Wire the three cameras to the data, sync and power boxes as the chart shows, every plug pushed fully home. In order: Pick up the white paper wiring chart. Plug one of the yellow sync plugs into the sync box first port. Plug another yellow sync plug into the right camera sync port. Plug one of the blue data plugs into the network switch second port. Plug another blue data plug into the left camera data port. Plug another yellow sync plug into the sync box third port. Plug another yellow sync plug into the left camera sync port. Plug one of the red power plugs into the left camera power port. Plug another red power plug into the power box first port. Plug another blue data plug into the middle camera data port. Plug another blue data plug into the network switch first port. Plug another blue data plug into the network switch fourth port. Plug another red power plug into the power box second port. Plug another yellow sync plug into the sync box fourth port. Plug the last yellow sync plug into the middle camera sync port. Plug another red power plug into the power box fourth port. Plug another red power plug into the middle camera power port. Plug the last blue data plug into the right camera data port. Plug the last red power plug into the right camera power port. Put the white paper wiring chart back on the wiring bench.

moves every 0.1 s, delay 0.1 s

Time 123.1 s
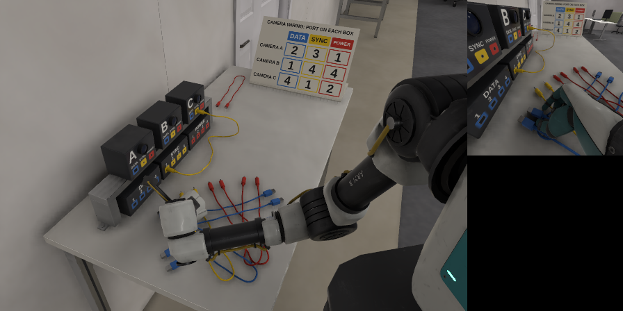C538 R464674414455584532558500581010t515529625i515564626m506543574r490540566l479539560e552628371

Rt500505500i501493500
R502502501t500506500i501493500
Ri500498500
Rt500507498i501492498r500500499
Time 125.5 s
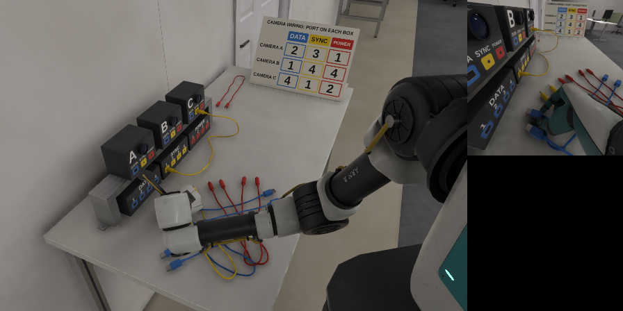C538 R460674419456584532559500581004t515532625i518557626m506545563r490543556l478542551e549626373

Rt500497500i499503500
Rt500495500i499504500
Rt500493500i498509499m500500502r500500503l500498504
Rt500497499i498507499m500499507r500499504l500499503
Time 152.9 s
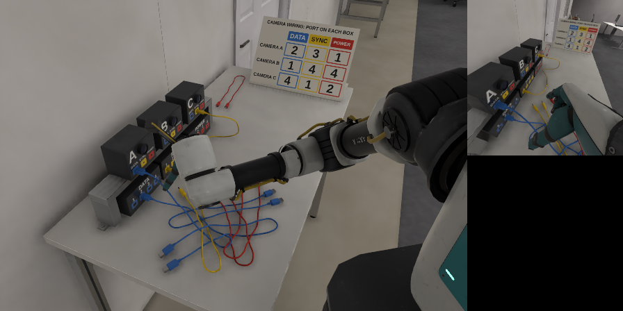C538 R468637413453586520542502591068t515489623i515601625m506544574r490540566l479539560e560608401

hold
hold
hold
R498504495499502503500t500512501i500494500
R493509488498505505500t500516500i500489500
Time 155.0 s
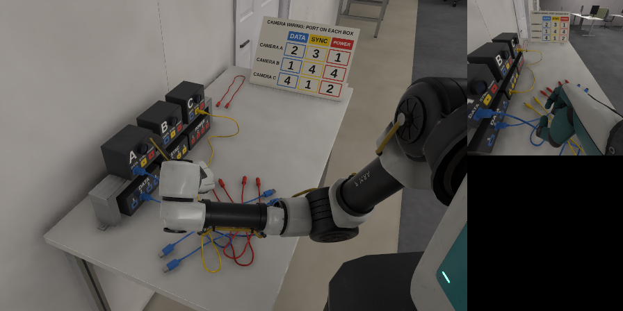C538 R477646416459583537572504569011t517529606i518565607m506544575r491540566l478540559e556627368

R502500501 B509511441
B507508453
B505505470
hold
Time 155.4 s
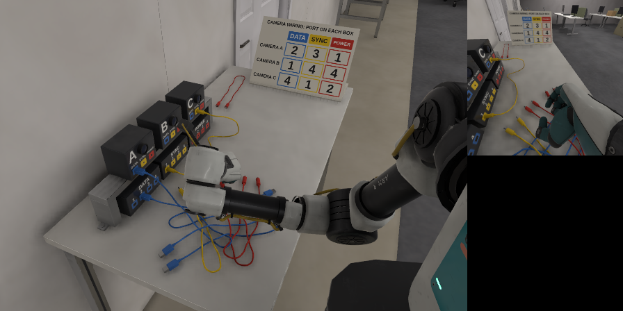C538 R490646424464583542580504560011t518529607i517565608m506544574r490540566l478539560e564627367

hold
hold
hold
hold
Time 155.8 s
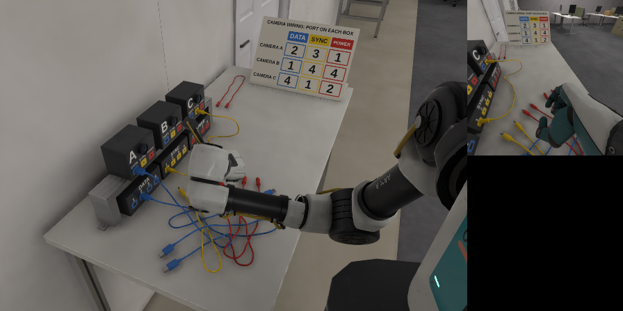C538 R490646424464583542579504561011t518529607i517565608m506544574r490540566l478539560e565627367

R495504495500504500500
R488510491501509500500
R482518489501512498500
R480523490500513496500
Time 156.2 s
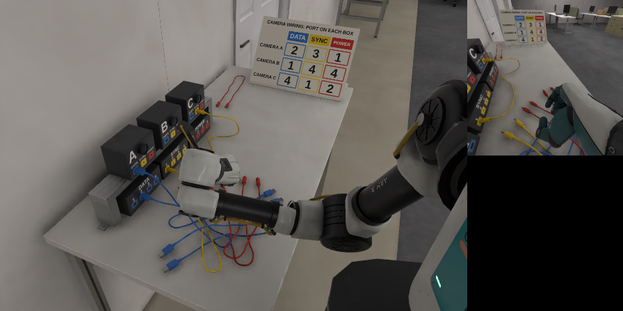C538 R486650422469583546585503553011t518529607i517565608m506544574r490540566l478539560e556628361

R483528498498511496500
R488530506498508497500
R494529512
R497524512499501499500
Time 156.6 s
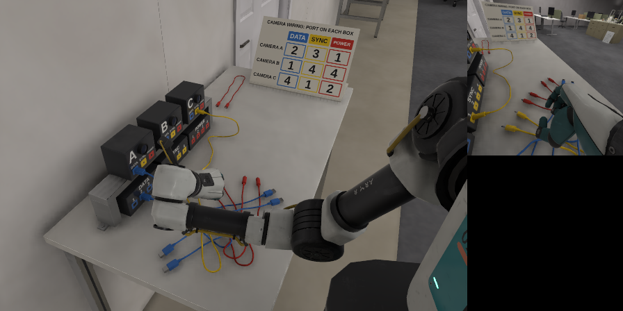C538 R480662424478586547591500542011t518529607i517565608m506544574r490540566l478539560e544625358

R500514507
R501505502
hold
hold
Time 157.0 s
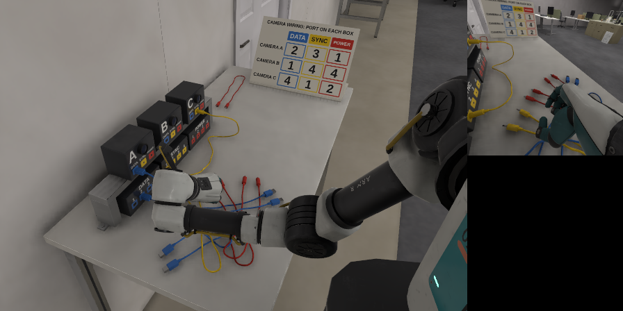C538 R479666426478586546591500542011t518529607i517565608m506544574r490540566l478539560e542624358

R507498500501499497500
R513498502501497493500
R520497504500496490500
R524497506499496489500
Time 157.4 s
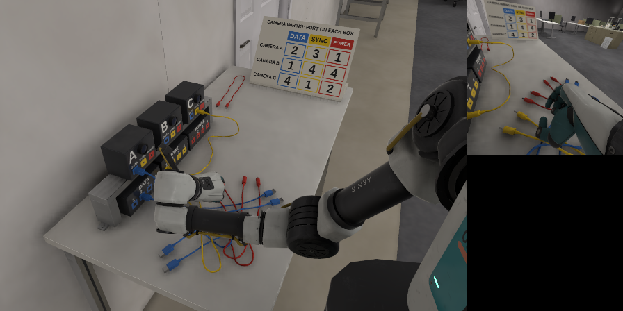C538 R483666427484587546589493545011t518529607i517565608m506544574r490540566l478539560e544625359

R528496508499497488500
R530496510498498487500
R530495511498499488500
R526496510498499490500
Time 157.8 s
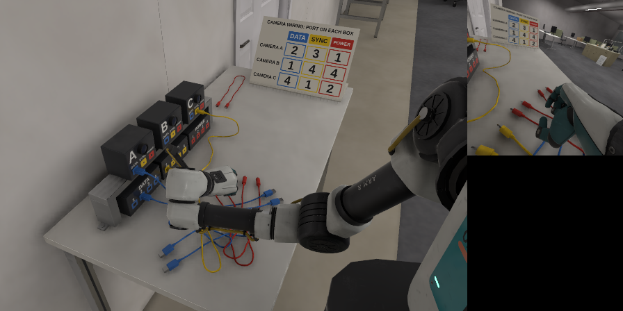C538 R496664431499590543584478549011t518529607i517565608m506544574r490540566l478539560e550626363

R518497505499499493500
R508498501
hold
hold
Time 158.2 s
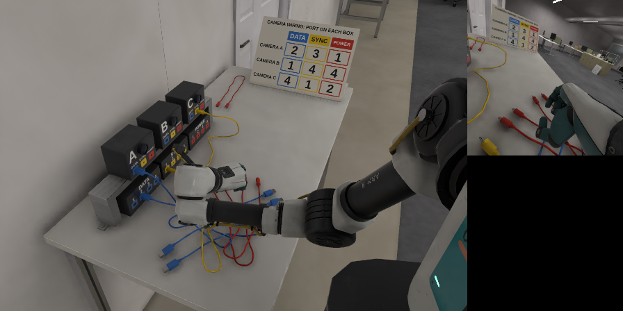C538 R499664432502591542583475550011t518529607i517565608m506544574r490540566l478539560e552626365

B503503500
B512510500
B523518499
B531525499
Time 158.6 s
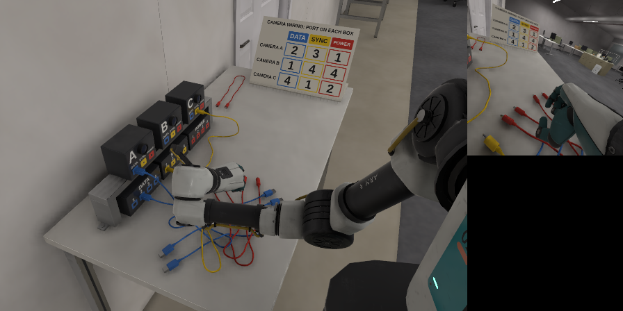C538 R495664430502591542583475550011t518529607i517565608m506544574r490540566l478539560e547626362

B534529500
B531527501
B523520500
B512509500
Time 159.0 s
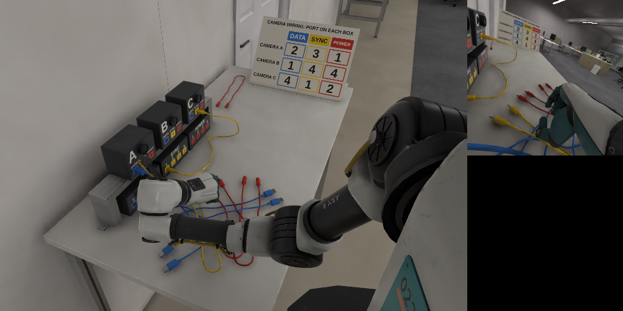C538 R478664419503591542583474550011t518529607i517565608m506544574r490540566l478539560e534626353

hold
hold
hold
hold
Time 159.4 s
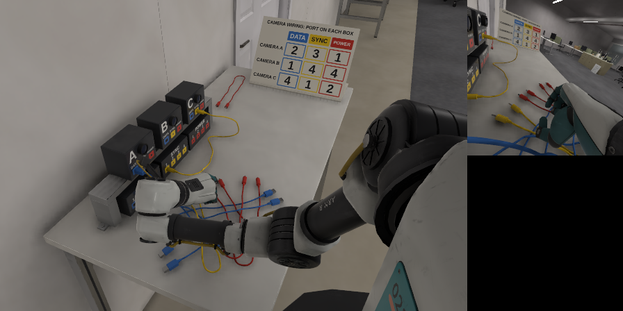C538 R480664421502591542583475550011t518529607i517565608m506544574r490540566l478539560e534626353

hold
hold
hold
hold
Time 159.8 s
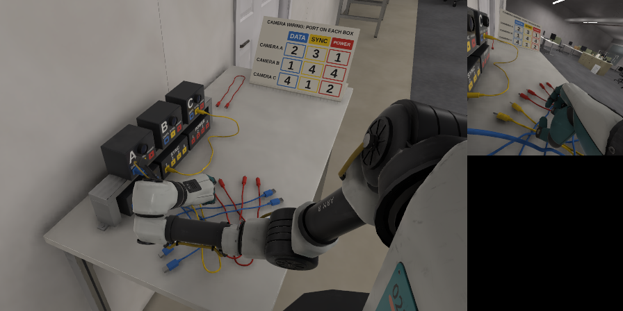C538 R479664420502591542583475550011t518529607i517565608m506544574r490540566l478539560e533626352

R503499499
R502499499
R506499504501501498500
R513499512502502496500
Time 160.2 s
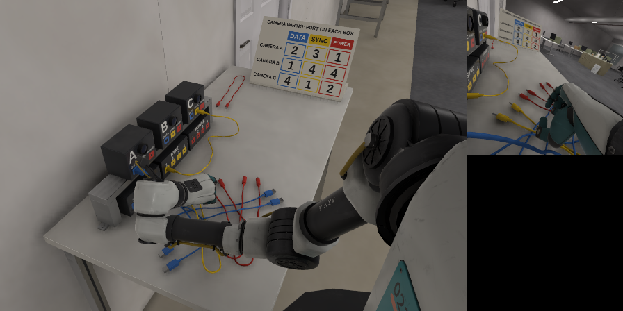C538 R480664420503591542583474550011t518529607i517565608m506544574r490540566l478539560e533625353

R519500519504500497500
R522502521505497499500
R514502517505499506500
R501502510503504513500
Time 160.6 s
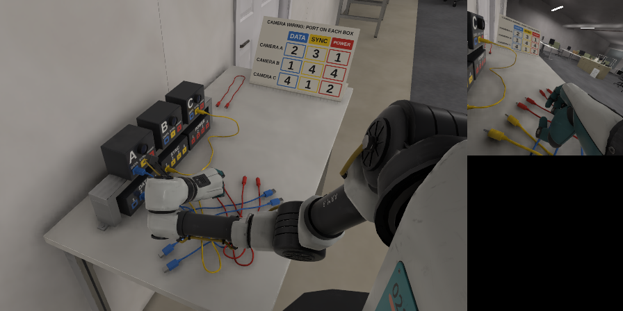C538 R486665428503588547582471549011t518529607i517565608m506544574r490540566l478539560e539625357

R490501505501508517500
R487501502500510516500
R488500502500509514500
R491500501500508512500
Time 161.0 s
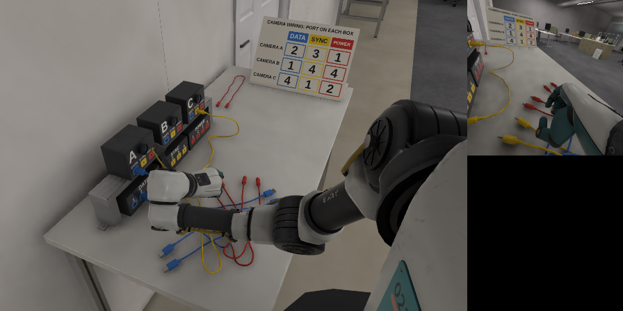C538 R480666431489587549592491537011t518529607i517565608m506544574r490540566l478539560e535623359

R494499501499507510500
R496499500499506508500
R498498500
R500499499500501502500
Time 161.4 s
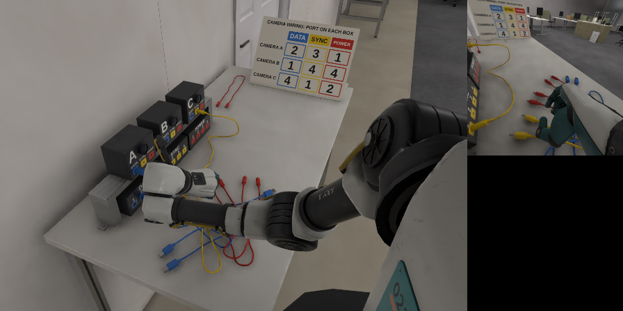C538 R477666431485586549595499531011t518529607i517565608m506544574r490540566l478539560e533622360

hold
hold
hold
R502510502i500499500
R500520504
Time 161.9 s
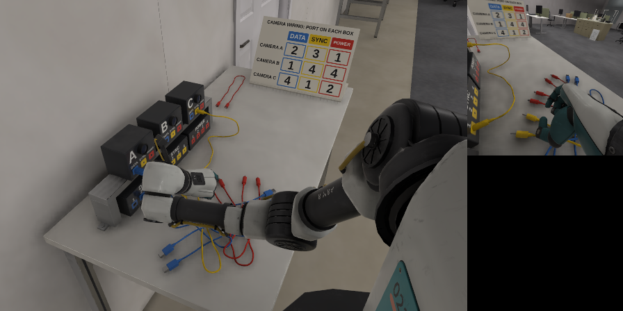C538 R477667432484586549595500532011t518529607i517565608m506544574r490540566l478539560e533622360

R500524504
R500520503t500501500
R502516501
R502512499
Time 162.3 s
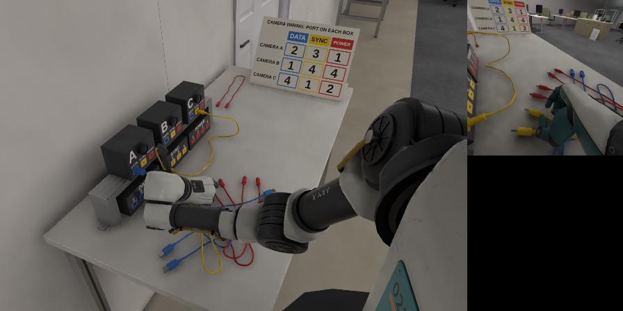C538 R476676434484586548595500531010t518529607i518565608m506543574r490540566l478539560e528621358

R503506500
R502502502
R501498505
R500498507l501500500
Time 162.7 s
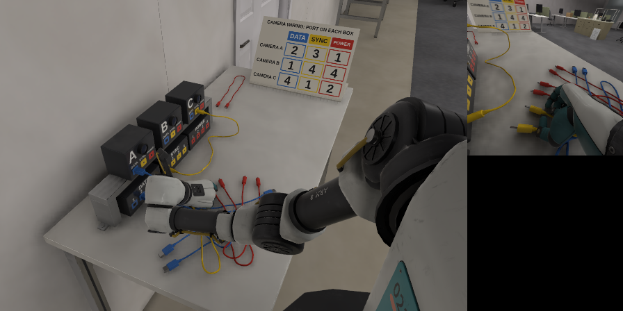C538 R476678435484586548595500532010t518530607i518565608m506543574r490540566l478539560e526621358

R500498508
R501498507
R502498503t500499500
R503500500501501500500
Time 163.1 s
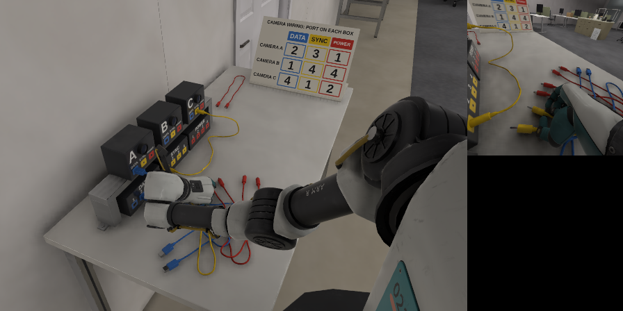C538 R475679438484586548595500532010t518530606i518565608m506543574r490540566l479539560e524619359

hold
hold
hold
Rl500499500
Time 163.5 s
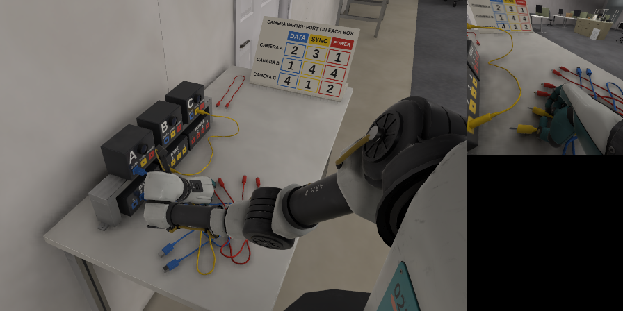C538 R475679438485586549595499531010t518529606i518565608m506543574r490540566l479539560e523619359

hold
R503498499
R502497501
R502497503
